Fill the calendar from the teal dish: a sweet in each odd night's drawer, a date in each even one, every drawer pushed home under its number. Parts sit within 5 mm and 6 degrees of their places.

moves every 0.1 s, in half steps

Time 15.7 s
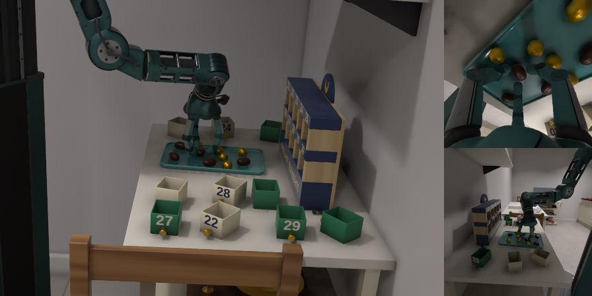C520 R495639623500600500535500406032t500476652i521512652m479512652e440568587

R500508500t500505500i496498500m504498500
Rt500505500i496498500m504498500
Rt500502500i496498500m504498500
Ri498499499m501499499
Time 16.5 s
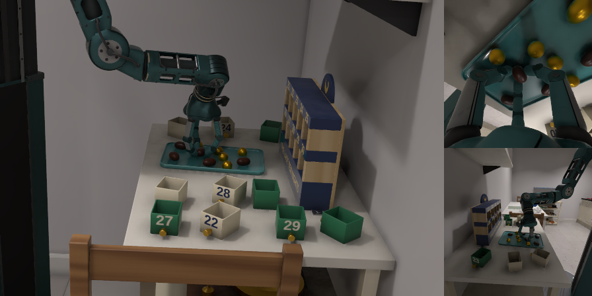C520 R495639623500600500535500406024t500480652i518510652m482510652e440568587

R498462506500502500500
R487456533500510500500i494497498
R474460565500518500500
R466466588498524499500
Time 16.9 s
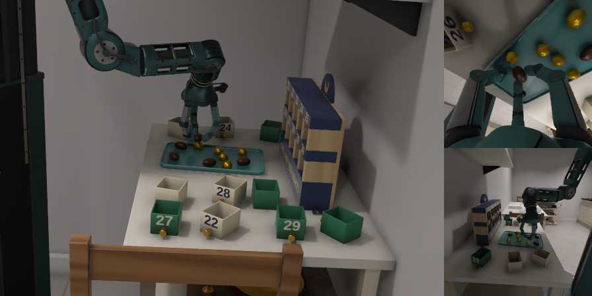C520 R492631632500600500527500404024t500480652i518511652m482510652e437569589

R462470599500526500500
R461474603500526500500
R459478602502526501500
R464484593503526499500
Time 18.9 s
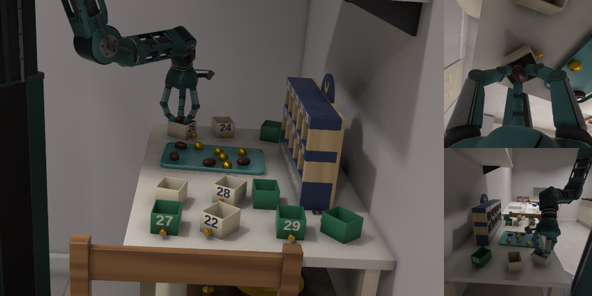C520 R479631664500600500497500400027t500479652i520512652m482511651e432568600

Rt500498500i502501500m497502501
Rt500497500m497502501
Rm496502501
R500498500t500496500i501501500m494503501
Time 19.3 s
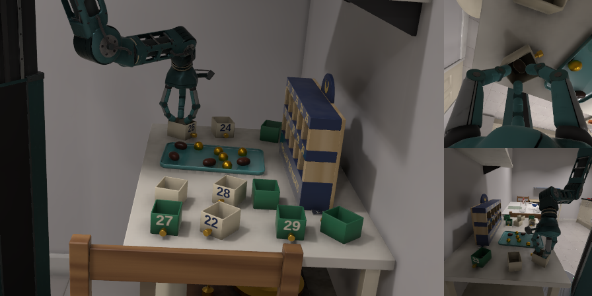C520 R479631664500600500497500400029t500477652i521512652m481511651e432568600

R500490500t500489501i506504500m488507502
R503480499t500481500i511506500m481511501
R516478491507502511500t500475500i514508500m477513500
R532480479514502522500t500486500i512507500m488507500
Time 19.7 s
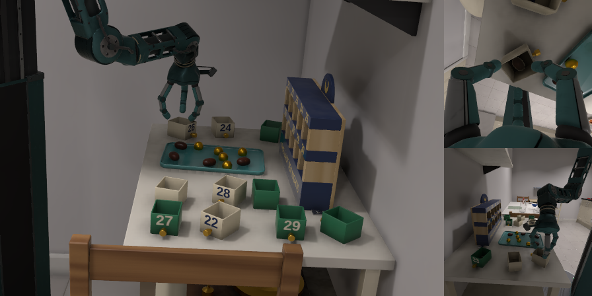C520 R480627663495600503496503400070t500454652i533519653m461523652e433568599

R544486475516502527500t500496500m496502500
R544492475516500527500m501499500
R536496481512500521500t500502500i502501500
R523498487508502513500
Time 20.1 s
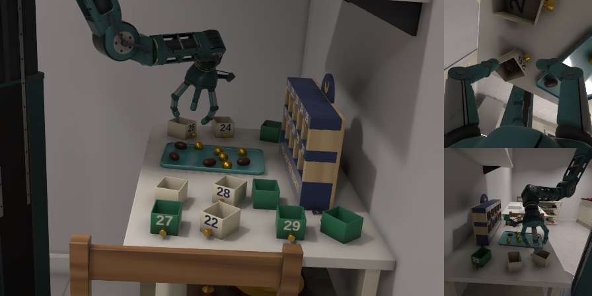C520 R488625659479597513494512401074t500454652i539522652m460523652e442565599

R511500493504502508500
R503500497
hold
hold
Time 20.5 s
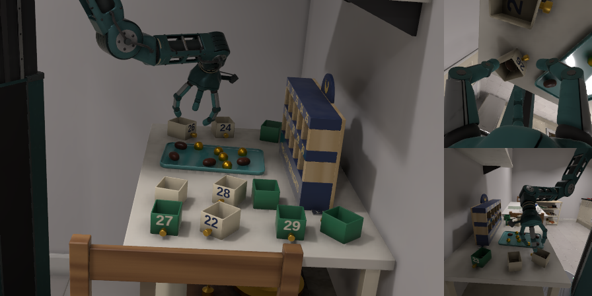C520 R489625658477596514493513401074t500454652i539522652m460523652e445564599

hold
R497520501502498501500
R495540503
R497544501
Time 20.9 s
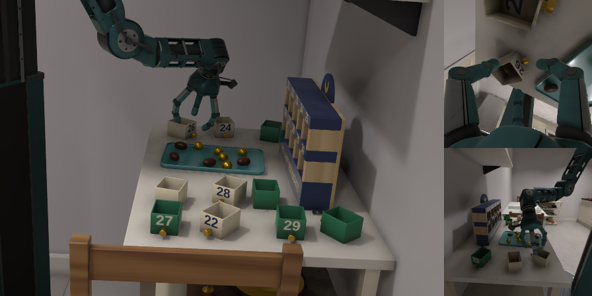C520 R488630659476596515494514401074t500454652i539522652m460523652e445564599

R499538502
R500526500
R500516500
R500508500
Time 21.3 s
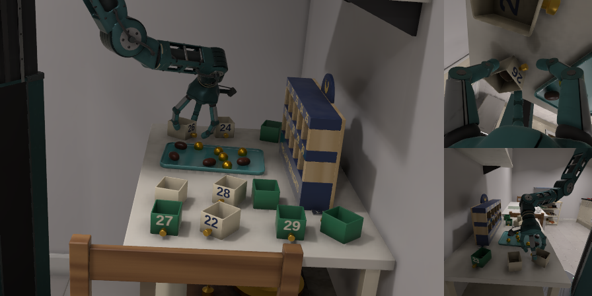C520 R488635659477596515494514401074t500454652i539522652m460523652e447563600

R500502500
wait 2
Rt500502500i498499500m502499500
Rt500508500i493496500m507496500
Rt500501500i499499500m501499500
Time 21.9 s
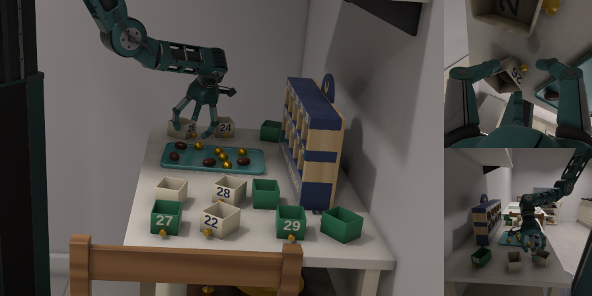C520 R488635659477596515494514401069t500457652i537521653m462522652e447563600

Rt500504500i494496499m506496499
Rt500510498i488493497m512493497
Rt500515497i482490495m518490495
R500498500
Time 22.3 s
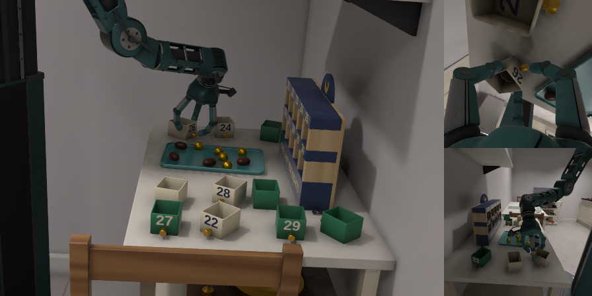C520 R488635659477596515494514401054t500461652i525514650m466519652e447563600

R500486500t500515496i491495497m518490495
R501472498500496500500
R507470492503476497500
R514476484504452493500
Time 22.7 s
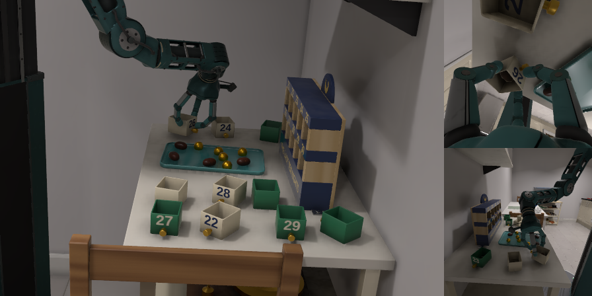C520 R489631658477596514500514401047t500461652i516509647m467519652e447563600

R520480479505438491500
R521480475503432491500
R524480474501428490500
R524480474499428489500
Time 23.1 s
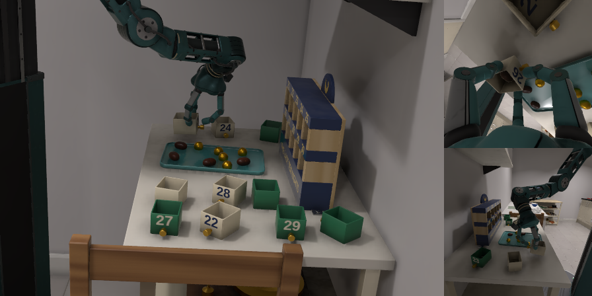C520 R493627653479598506546515413047t500461652i516509647m467519652e457556604

R522482474496430488500
R520484473496430488500
R520486473494430487500
R520488471492430485500
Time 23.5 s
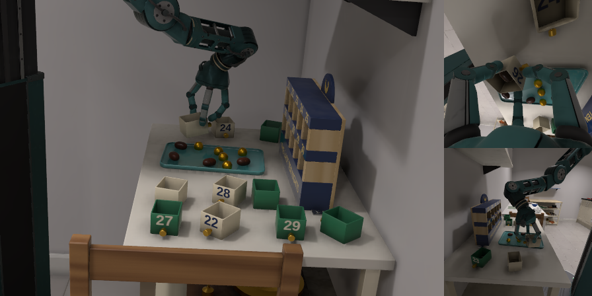C520 R498624647488599495584507446047t500461652i516509647m467519652e465547609

R520494473491432484500
R521498475488434485500
R521502475487436487500
R522504478487436487500
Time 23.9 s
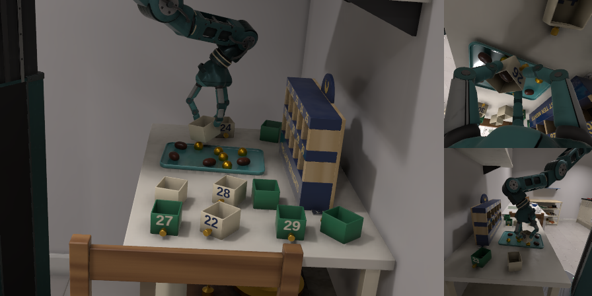C520 R502624641503599485599495490047t500461652i516509647m467519652e466543614

R519508481485434489500
R518508485485434489500
R519504487484434490500
R521500488482434492500
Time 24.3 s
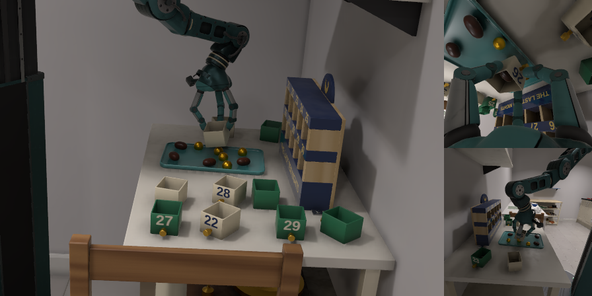C520 R507625638519596481592489537047t500461652i516509647m467519652e464543618

R525496489480432491500
R525496487479432493500
R527494488478432497500
R529490489475432498500
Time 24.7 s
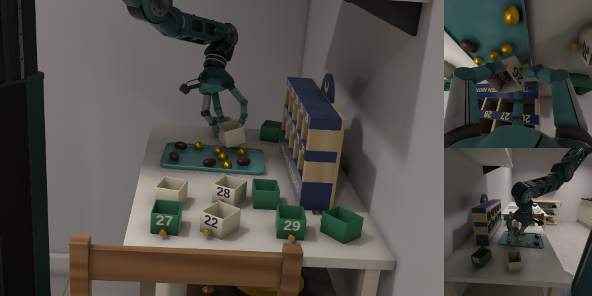C520 R513624635533592480564494577047t500461652i516509647m467519652e459546620

R529490491475432498500
R530490491477432499500
R532490492478432501500
R533488490480432502500
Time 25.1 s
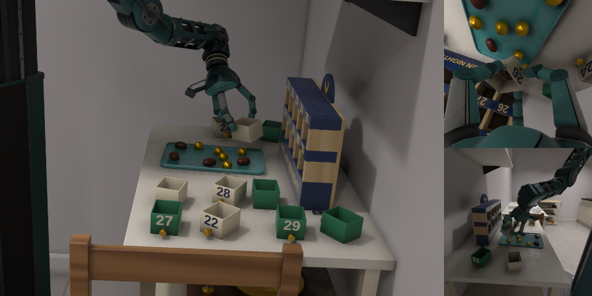C520 R520622634542589484520508598047t500461652i516509647m467519652e453552617

R533488490482430504500
R533488490484432505500
R532490492486436504500
R528492493490444505500
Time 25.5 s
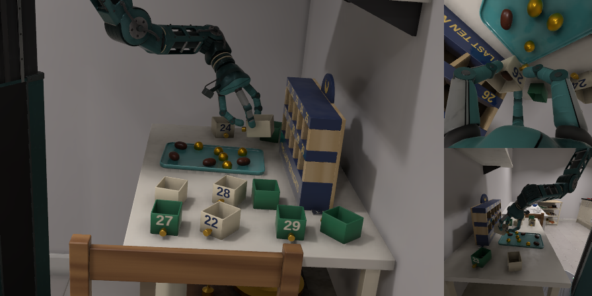C520 R527620632544590494473519594047t500461652i516509647m467519652e447559610

R521494494494458504500
R514496496497474503500
R507498498497486501500
R502500501500494500500
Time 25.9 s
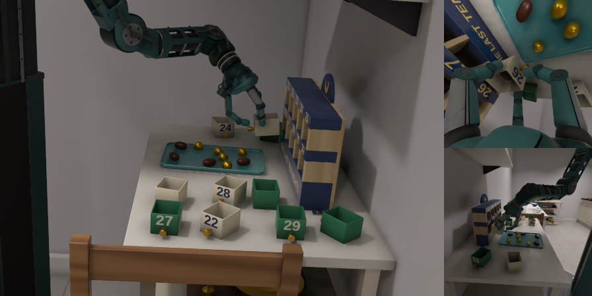C520 R530619632542591501452522585047t500461652i516509647m467519652e446561606

hold
hold
hold
R504502499499500496500
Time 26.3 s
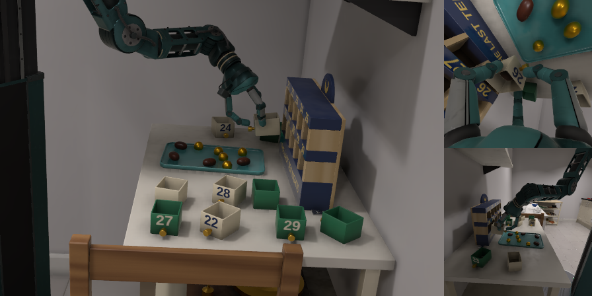C520 R530619632542591501452521585047t500461652i516509647m467519652e445562605

R508504501501502492500
R514504503
R516502501
R515506501
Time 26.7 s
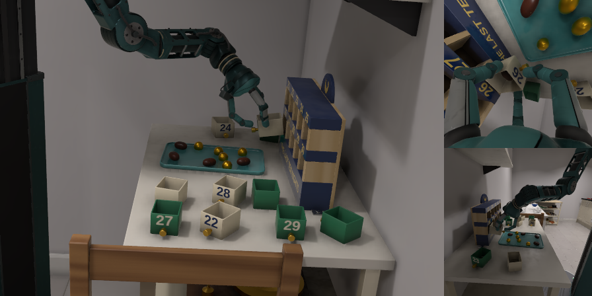C520 R532620632546589501453523585047t500461652i516509647m467519652e447561606

R509508499
R511504499
R515496501501500504500
R523490501500500513500
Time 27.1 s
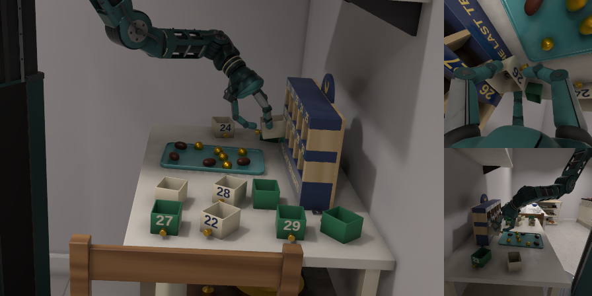C520 R535621632545590501453522585047t500461652i516509647m467519652e449559607

R529486501500500519500
R534488501501500517500
R532490500500500513500
R519494500
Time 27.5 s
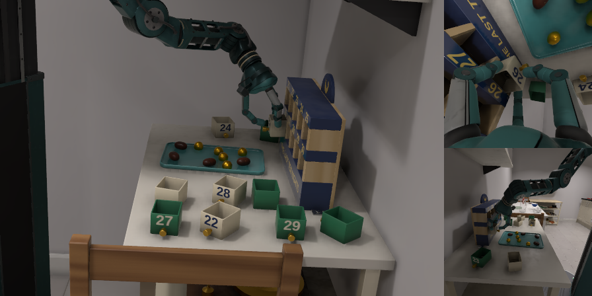C520 R541618632534594501451517585047t500461652i516509647m467519652e459551611

R506496500
hold
hold
Rt500511497m514492496
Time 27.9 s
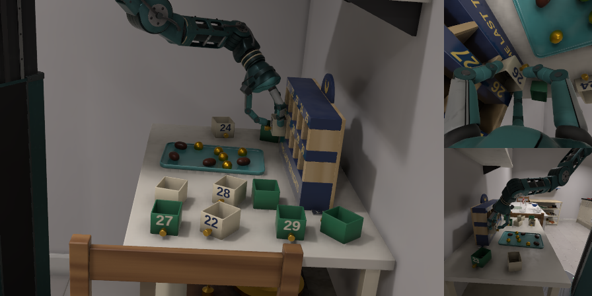C520 R542618632533594501451516585047t500461652i516509647m467519652e460550611

Rt500504499m505497499
Rt500499500m499500500
Rt500499500i501501500
Rt500499500i502501500m499501500
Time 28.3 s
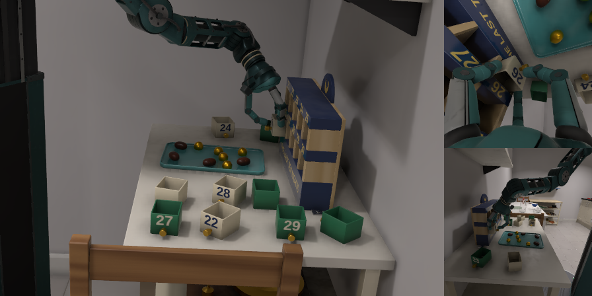C520 R542618632533594501451516585050t500459652i516509647m465520652e460550611

Rt500498500i503502501m498501500
Rt500495500i508505502m495503500
Rt500493500i517510504m494503500
Rt500496500i517510504m497502500
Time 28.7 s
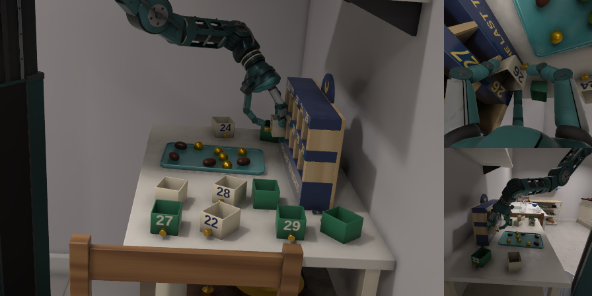C520 R542618632534594501451516585063t500454652i525514649m461523652e460550611

Rt500501500i513508503m500500501
R494500500t500502500m501499500
R466502499i504502501
R439504494499502502500
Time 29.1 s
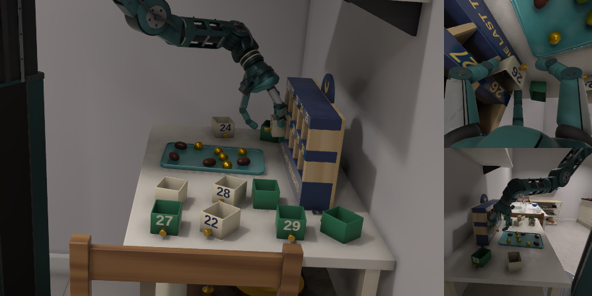C520 R540618632534594501451516585073t500455652i538522652m461523652e458552610

R429522478499512504500
R443536462499520504500
R469538456499516504500
R497524459
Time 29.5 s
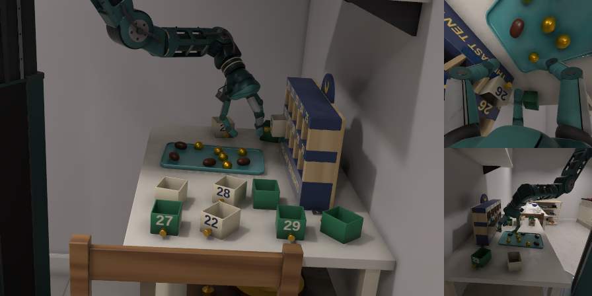C520 R528624626531595497459516590073t500455652i539522653m461523652e450560606

R515508475
R522502491
R534498501
R539498503
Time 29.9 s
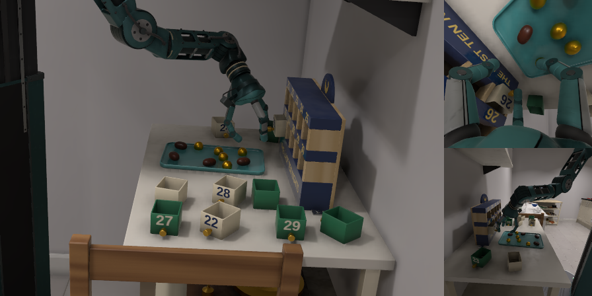C520 R532625623531595497459516590073t500455652i539522653m461522652e453558605

R537498502
R525498500
R513500500
R502500501
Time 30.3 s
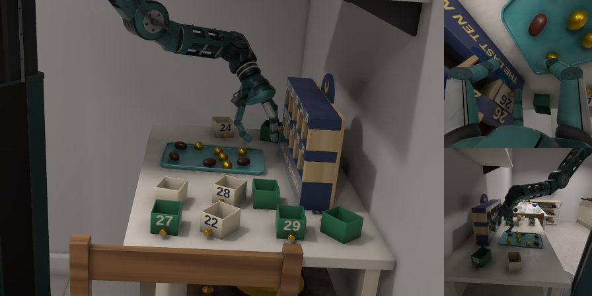C520 R538625623531595497459516590073t500455652i539522653m461522652e459553607

R489500501
R481498500
R481500500
R487500500
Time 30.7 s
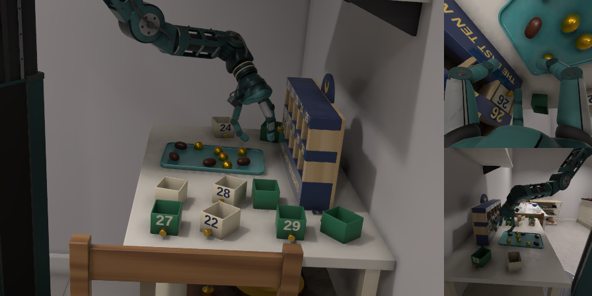C520 R535625623531595497459516590073t500455652i539522653m461522652e456555606

hold
R498500499
hold
hold
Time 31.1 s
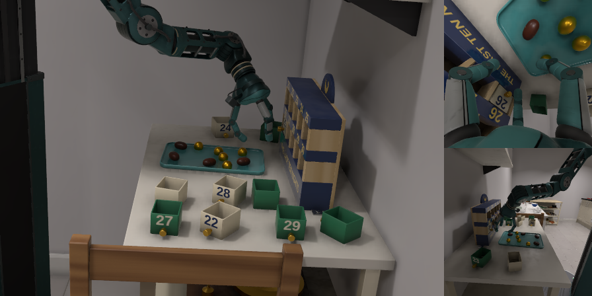C520 R534625623531595497459516590073t500455652i539522653m461522652e455556606

R480502495502508507500t500503500i497498500m502499500
R461504491503516516500t500508500i492496500m507496500
R440506484504524525500t500512500i489494500m510494500
R428510482505528529500t500512500i489494500m510494500
